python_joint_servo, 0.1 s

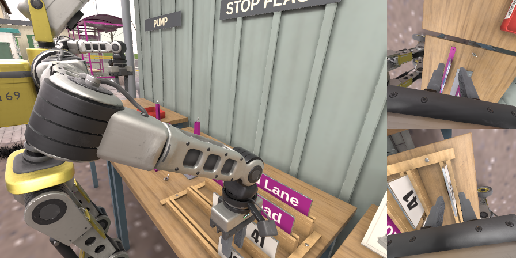R joints 95 100 -121 92 -92 64 -96, 272 -571 83, 0 0 -100, -100 2 0, 30. L joints 134 71 -124 120 106 -90 -46, 357 307 302, 0 0 -100, 100 -2 0, 30. Torso joints 438. Base. Camera -18 -779 493, 58 73 -35, 79 -61 3
right.servo_j([1.663, 1.740, -2.113, 1.602, -1.604, 1.121, -1.675])
right.gripper.move(0.030)
left.servo_j([2.346, 1.232, -2.172, 2.093, 1.844, -1.575, -0.803])
left.gripper.move(0.030)
torso.move(0.438)
base.move(0.000, 0.000, 0.000)

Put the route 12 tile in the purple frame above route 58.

right.servo_j([1.644, 1.720, -2.140, 1.585, -1.591, 1.073, -1.675])
